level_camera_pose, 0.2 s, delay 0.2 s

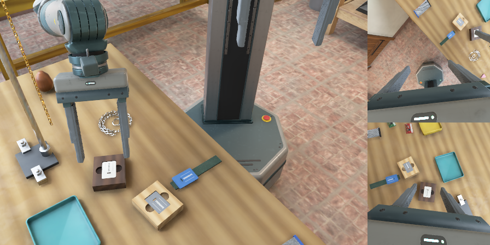R -162 531 437, 5 91 -40, -99 0 -14, 80. L 173 326 538, 0 100 0, -100 0 -2, 128. Camera 616, 0 71 70, 100 0 0
R459633359505591460401500486080 L543582385500600500400500498128

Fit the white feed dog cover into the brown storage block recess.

R460619357505591460401500486080
